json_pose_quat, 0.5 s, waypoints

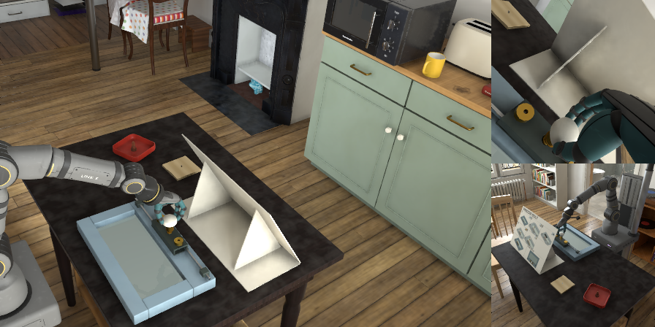R 516 -66 851, -1 -4 -100, 100 -1 -1, 31, tips 14 18 104, 20 61 105, 5 62 105. Base. Camera 5 -1025 1851, 50 63 -59, 81 -58 8
{"arm": {"position": [0.516, -0.066, 0.851], "rotation": [0.011, 0.712, 0.702, -0.016], "gripper": 0.031, "thumb": [0.014, 0.018, 0.104], "index": [0.020, 0.061, 0.105], "middle": [0.005, 0.062, 0.105]}, "base": [0.000, 0.000, 0.000]}

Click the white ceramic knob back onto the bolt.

{"arm": {"position": [0.516, -0.066, 0.845], "gripper": 0.018, "thumb": [0.016, 0.049, 0.093], "index": [0.018, 0.044, 0.100], "middle": [0.005, 0.047, 0.100]}}
